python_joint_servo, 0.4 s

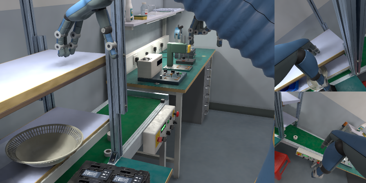R joints 142 0 -78 107 -100 74 82, 473 -692 1238, 1 7 -100, 100 -9 0, 83, tips 27 -3 198, 27 143 200, 11 70 120, -18 65 107. L joints 130 7 68 74 98 69 -115, 766 -57 1298, 0 0 -100, -100 0 0, 154, tips 26 17 196, 37 -167 198, 7 -168 200, -22 -169 194. Torso joints 303. Camera 222 790 1509, 37 -86 -35, -92 -39 -2
right.servo_j([2.474, 0.005, -1.353, 1.870, -1.745, 1.296, 1.429])
right.gripper.move(0.083)
right.move_thumb(0.027, -0.003, 0.198)
right.move_index(0.027, 0.143, 0.200)
right.move_middle(0.011, 0.070, 0.120)
right.move_ring(-0.018, 0.065, 0.107)
left.servo_j([2.265, 0.125, 1.182, 1.300, 1.715, 1.212, -1.999])
left.gripper.move(0.154)
left.move_thumb(0.026, 0.017, 0.196)
left.move_index(0.037, -0.167, 0.198)
left.move_middle(0.007, -0.168, 0.200)
left.move_ring(-0.022, -0.169, 0.194)
torso.move(0.303)

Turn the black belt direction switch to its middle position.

right.servo_j([2.392, 0.088, -1.247, 1.961, -1.545, 1.197, 1.552])
right.gripper.move(0.059)
right.move_thumb(0.027, 0.014, 0.198)
right.move_index(0.027, 0.123, 0.200)
left.servo_j([2.328, 0.302, 1.195, 1.383, 1.742, 1.254, -2.106])
